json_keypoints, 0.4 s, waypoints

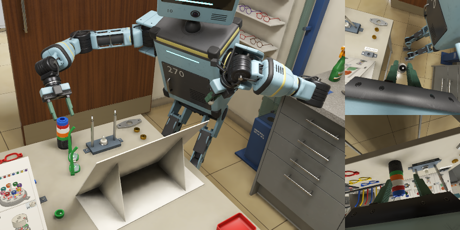R 636 -241 100, 24 66 -71, -93 37 2, 58. L 316 236 242, -20 -49 -85, -93 36 1, 23. Base. Camera 1400 677 888, -74 -41 -54, -54 83 12
{"right": {"points": [607.1, -320.7, 184.8, 672.6, -255.2, 99.1, 600.0, -226.6, 101.0]}, "left": {"points": [339.9, 295.0, 344.2, 296.0, 244.3, 242.3, 336.1, 228.6, 242.0]}, "base": [0.0, 0.0, 0.000]}

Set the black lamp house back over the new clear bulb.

{"right": {"points": [637.5, -309.3, 159.2, 703.1, -244.2, 73.4, 630.6, -215.5, 75.1]}, "left": {"points": [339.9, 295.2, 344.1, 300.2, 242.7, 242.3, 331.7, 230.4, 242.0]}, "base": [-0.1, 0.0, 0.000]}
